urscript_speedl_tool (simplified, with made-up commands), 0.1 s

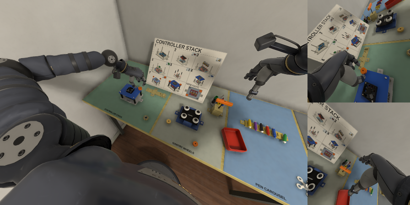R 356 269 277, 0 100 0, 45 0 89, 96, tips 15 -12 123, 21 106 124, 4 106 125, -13 107 122, -28 104 102. L -89 447 465, 6 100 2, -96 6 -26, 20, tips 16 -22 124, 15 -71 125, 7 -44 73, -9 -40 65, -21 -38 57. Head 27 53. Camera 1362, 0 80 60, 100 0 0

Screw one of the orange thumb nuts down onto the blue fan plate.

right: speedl(in_tool([0.000, 0.000, 0.000, 0.00, 0.00, 0.00]), a=5)
right: rq_move(0)
right: set_thumb([0.000, 0.000, 0.000])
right: set_index([0.000, 0.000, 0.000])
right: set_middle([0.000, 0.000, 0.000])
right: set_ring([0.000, 0.000, 0.000])
right: set_little([0.000, 0.000, 0.000])
left: speedl(in_tool([0.006, 0.007, 0.004, -0.09, -0.11, -1.26]), a=5)
left: rq_move(202)
left: set_thumb([0.000, 0.000, 0.000])
left: set_index([0.000, 0.000, 0.000])
left: set_middle([0.000, 0.000, 0.000])
left: set_ring([0.000, 0.000, 0.000])
left: set_little([-0.002, -0.010, 0.014])
set_head([0.00, 0.00])
